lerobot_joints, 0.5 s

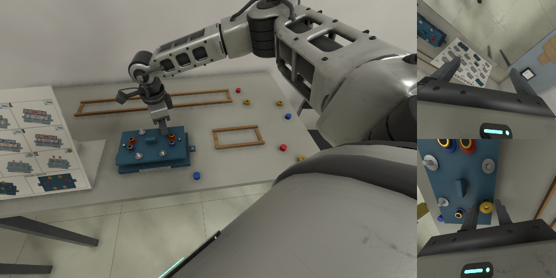R joints 89 29 -110 81 -88 70 -25, 502 -149 902, 0 0 -100, 98 -21 0, 37. L joints -21 141 39 64 132 -113 10, 411 368 1353, 0 0 -100, 0 100 0, 110. Torso joints 464. Base. Head -36 52. Camera 101 -44 1330, 50 -36 -79, -59 -81 0
{"right_j1.pos": 89.1, "right_j2.pos": 29.0, "right_j3.pos": -109.5, "right_j4.pos": 81.4, "right_j5.pos": -87.9, "right_j6.pos": 70.1, "right_j7.pos": -25.5, "right_grip.pos": 34, "left_j1.pos": -21.4, "left_j2.pos": 141.4, "left_j3.pos": 38.5, "left_j4.pos": 63.5, "left_j5.pos": 132.2, "left_j6.pos": -113.1, "left_j7.pos": 9.9, "left_grip.pos": 100, "t1.pos": 464.2, "forward.pos": 0.0, "left.pos": 0.0, "turn_left.pos": 0.0, "pan.pos": -36.1, "tilt.pos": 52.1}

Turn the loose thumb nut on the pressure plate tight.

{"right_j1.pos": 88.0, "right_j2.pos": 29.5, "right_j3.pos": -107.6, "right_j4.pos": 81.4, "right_j5.pos": -89.0, "right_j6.pos": 71.1, "right_j7.pos": -88.6, "right_grip.pos": 34, "left_j1.pos": -21.4, "left_j2.pos": 141.4, "left_j3.pos": 38.5, "left_j4.pos": 63.5, "left_j5.pos": 132.2, "left_j6.pos": -113.1, "left_j7.pos": 9.9, "left_grip.pos": 100, "t1.pos": 464.3, "forward.pos": -0.2, "left.pos": 0.0, "turn_left.pos": 0.0, "pan.pos": -36.1, "tilt.pos": 52.1}
